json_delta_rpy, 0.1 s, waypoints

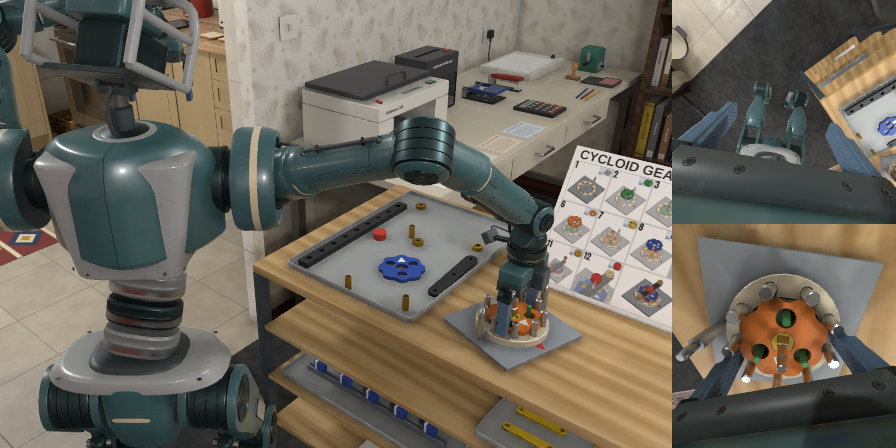R 26 -685 41, -1 0 -100, 77 -63 -1, 107. L 351 27 371, 0 0 -100, 0 -100 0, 110. Base. Camera -989 -369 780, 88 2 -47, 2 -100 -1

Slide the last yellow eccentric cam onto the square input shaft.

{"right": {"position": {"x": 0.1, "y": -0.3, "z": 48.6}, "rotation": {"roll": -0.1, "pitch": -0.3, "yaw": -0.2}}, "left": {"position": {"x": -0.3, "y": 0.1, "z": 0.4}}, "base": {"forward": 0.3, "left": -0.2, "turn_left": 0.0}}
